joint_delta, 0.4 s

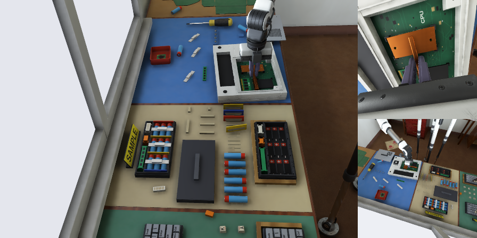R joints 13 98 -111 120 -94 67 -30, 542 279 796, 0 0 -100, -70 -71 -1, 7. Torso joints 638. Base. Camera -135 1232 1679, 56 -46 -69, -69 -72 -8

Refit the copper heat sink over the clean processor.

R500501501500501500500511
